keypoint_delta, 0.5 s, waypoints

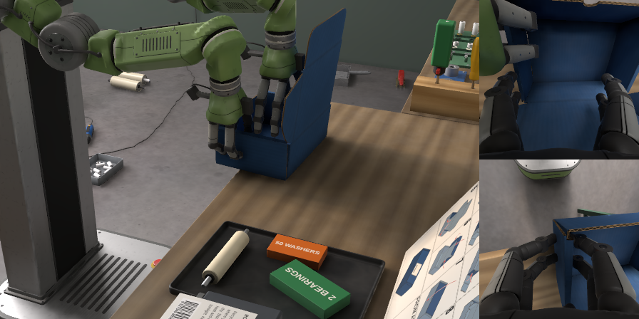R -7 617 1225, 10 98 18, 45 -21 87, 4, tips 18 -9 142, 18 11 143, -18 11 143, -18 -8 142. L 92 546 1256, 6 100 7, 46 -9 89, 126, tips 19 74 147, 18 -74 147, -18 -74 147, -18 74 147. Base. Camera 1409, 0 46 89, 100 -1 0

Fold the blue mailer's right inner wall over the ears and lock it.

R500500500502499504498501496t500510495i500482491m500478488r500521488 L504514504499501502501501501t500500500i500500500m500500500r500500500 B500500500
